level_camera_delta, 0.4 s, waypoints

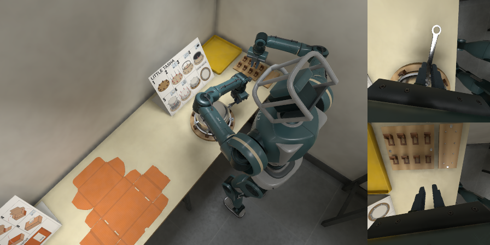R 359 1219 1054, 0 100 0, 87 0 -50, 18. L 239 1281 842, 3 100 2, 48 1 -88, 12. Base. Camera 1381, -6 88 48, 100 6 0

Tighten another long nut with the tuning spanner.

R500500500 L506499491499522499488 B500500500
